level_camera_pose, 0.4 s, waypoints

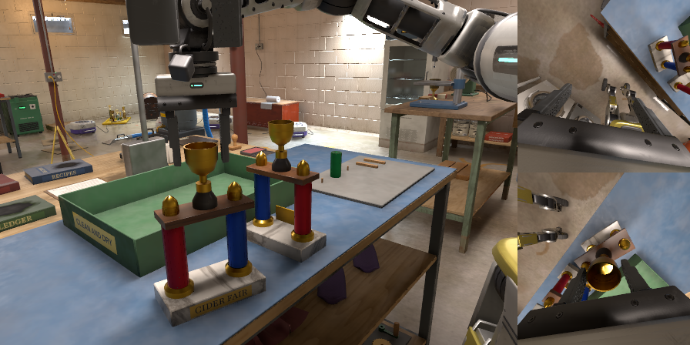R -92 147 560, 0 100 0, -98 0 -20, 61. L -34 -17 238, 0 100 0, 19 0 98, 110. Base. Camera 1245, -1 30 95, 100 3 0
R477537390500600500402500480061 L491496310500600500519500598110 B500500500

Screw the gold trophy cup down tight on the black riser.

R477537390500600500457500410061
